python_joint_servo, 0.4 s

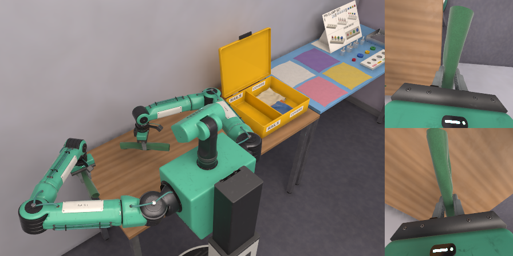R joints 87 19 -86 97 87 -93 28, 561 -5 171, 1 1 -100, -75 66 0, 21. L joints 112 64 -111 114 98 -84 43, 521 340 206, 1 0 -100, 9 100 0, 26. Torso joints 623. Base. Camera -663 620 1519, 59 -45 -67, -62 -79 -1
right.servo_j([1.516, 0.340, -1.504, 1.692, 1.514, -1.615, 0.495])
right.gripper.move(0.021)
left.servo_j([1.950, 1.109, -1.940, 1.986, 1.704, -1.474, 0.746])
left.gripper.move(0.026)
torso.move(0.623)
base.move(0.000, 0.000, 0.000)

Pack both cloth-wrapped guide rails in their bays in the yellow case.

right.servo_j([1.530, 0.434, -1.481, 1.799, 1.539, -1.644, 0.742])
right.gripper.move(0.011)
left.servo_j([1.968, 1.043, -1.949, 2.028, 1.727, -1.445, 0.867])
left.gripper.move(0.016)
